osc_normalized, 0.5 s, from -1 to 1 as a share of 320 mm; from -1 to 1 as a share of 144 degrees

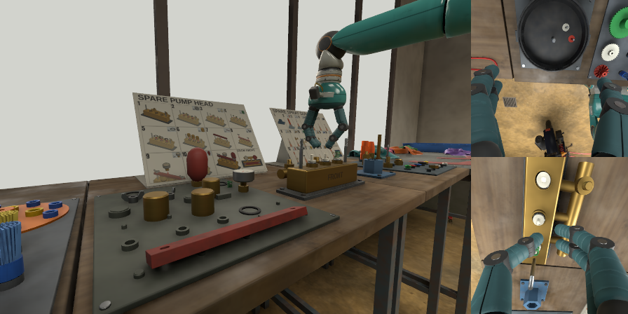R 473 -544 112, 5 1 -100, 98 21 5, 15, tips 0 -17 146, 12 15 147, -12 16 147. L 400 484 192, 0 0 -100, 0 -100 0, 126, tips 0 75 145, 12 -74 147, -12 -74 147. Base. Head -34 6. Camera 162 -52 127, 82 -56 -10, -57 -82 0

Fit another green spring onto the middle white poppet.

[0.177, 0.378, -0.013, -0.003, 0.002, 0.311, 0.57, 0.000, -0.012, 0.000, 0.000, 0.015, 0.000, 0.000, 0.012, 0.000, 0.000, 0.000, 0.000, 0.000, 0.000, 0.000, -1.00, 0.000, 0.000, 0.000, 0.000, 0.000, 0.000, 0.000, 0.000, 0.000, 0.000, 0.000, 0.000, 0.000, 0.000]
